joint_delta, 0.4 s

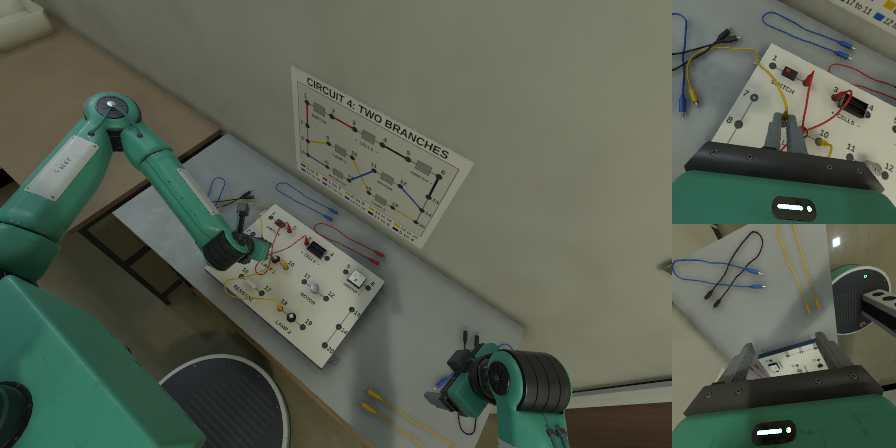R joints 76 80 -62 114 101 -98 -45, 474 -427 254, 3 17 -98, -99 17 0, 90. L joints 94 29 -114 127 -132 89 -57, 510 120 97, 55 19 -81, 31 -95 0, 9. Torso joints 596. Base. Camera 262 -276 898, 45 28 -84, 61 -79 6

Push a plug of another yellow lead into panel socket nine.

L480483489498474508525491 B500500500
